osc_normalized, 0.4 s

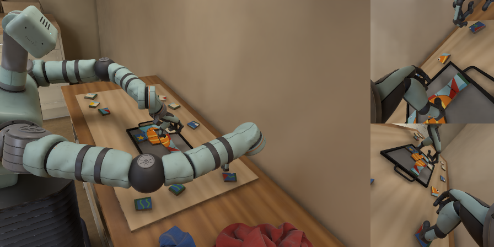R 653 -360 74, 0 0 -100, 26 96 0, 26, tips 14 12 91, 13 66 92, 5 36 62. L 569 -153 74, -1 -1 -100, -100 -6 1, 27, tips 13 -12 91, 13 -66 92, 6 -37 62. Base. Camera 194 -817 627, 46 70 -54, 86 -49 10

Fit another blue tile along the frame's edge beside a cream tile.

[0.001, -0.009, -0.003, 0.004, 0.000, 0.000, 0.36, 0.000, 0.000, 0.000, 0.000, 0.000, 0.000, 0.000, 0.000, 0.000, 0.005, -0.008, 0.002, 0.011, -0.013, -0.001, 0.33, 0.000, 0.000, 0.000, 0.000, 0.000, 0.000, 0.000, 0.000, 0.000, 0.000, 0.214, 0.000]
